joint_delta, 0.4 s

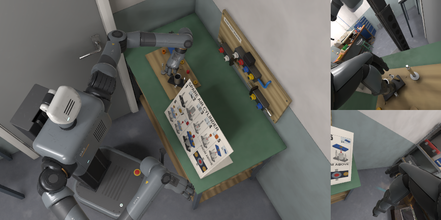R joints 71 47 -59 112 -130 90 -105, 505 1 295, 0 0 -100, 100 0 0, 96, tips 17 -13 122, 29 106 124, 6 107 125, -18 107 121. L joints -35 66 27 84 104 -101 -124, 206 607 119, 1 1 -100, 14 99 1, 41, tips 17 -18 123, 26 -75 125, 6 -75 125, -13 -40 66. Torso joints 730. Camera 621 -265 1745, -20 35 -91, 91 41 -4

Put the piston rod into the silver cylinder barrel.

R499500499499499499500500 L376493583508531495450488t501494501i500506500m500506500r500500501 T501
